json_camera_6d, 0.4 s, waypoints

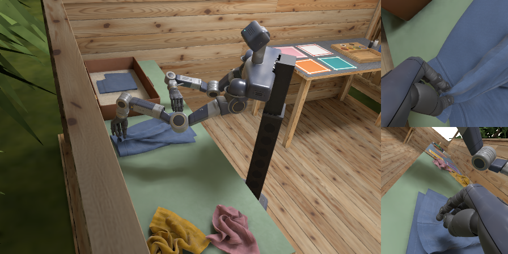R -63 -100 2030, 11 98 15, 28 11 -95, 0, tips 13 59 116, 21 51 125, 3 45 122, -13 47 122, -27 49 110. L -368 48 1797, 8 97 23, 55 15 -82, 0, tips 16 -36 124, 21 -50 126, 6 -50 126, -12 -47 121, -28 -84 110. Base. Camera 1165, 9 -81 -58
{"right": {"position": [-0.063, -0.100, 2.030], "rotation": [0.954, -0.148, 0.262, 0.279, 0.111, -0.954], "gripper": 0.000, "thumb": [0.013, 0.059, 0.116], "index": [0.021, 0.051, 0.125], "middle": [0.003, 0.045, 0.122], "ring": [-0.013, 0.047, 0.122], "little": [-0.027, 0.049, 0.110]}, "left": {"position": [-0.368, 0.048, 1.797], "rotation": [0.830, -0.190, 0.524, 0.552, 0.150, -0.820], "gripper": 0.000, "thumb": [0.016, -0.036, 0.124], "index": [0.021, -0.050, 0.126], "middle": [0.006, -0.050, 0.126], "ring": [-0.012, -0.047, 0.121], "little": [-0.028, -0.084, 0.110]}, "base": [0.000, 0.000, 0.000]}

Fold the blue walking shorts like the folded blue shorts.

{"right": {"position": [-0.070, -0.091, 2.048], "rotation": [0.947, -0.158, 0.280, 0.293, 0.059, -0.954], "gripper": 0.000, "thumb": [0.020, 0.080, 0.101], "index": [0.019, 0.027, 0.112], "middle": [0.005, 0.040, 0.118], "ring": [-0.013, 0.051, 0.121], "little": [-0.027, 0.053, 0.110]}, "left": {"position": [-0.372, 0.053, 1.808], "rotation": [0.838, -0.178, 0.516, 0.535, 0.085, -0.840], "gripper": 0.000, "thumb": [0.022, -0.081, 0.097], "index": [0.018, -0.023, 0.110], "middle": [0.005, -0.037, 0.118], "ring": [-0.012, -0.047, 0.122], "little": [-0.028, -0.084, 0.110]}, "base": [0.000, 0.000, 0.000]}
